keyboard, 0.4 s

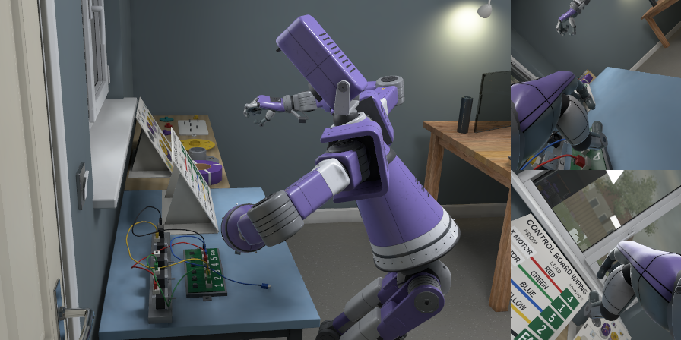R -6 509 2054, -68 70 23, -73 -62 -28, 14, tips 17 27 106, 17 67 108, 7 43 74, -10 40 66. L -25 752 1536, -10 89 45, -8 44 -89, 13, tips 17 -26 106, 18 -65 107, 6 -43 74, -10 -40 65. Base. Camera 843, 1 32 95, 100 -3 0

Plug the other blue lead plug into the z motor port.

L> d19 f15 s26 k5 e5 l14 thumb 0 0 1 index 0 -1 0 middle 0 0 1 ring -1 0 1
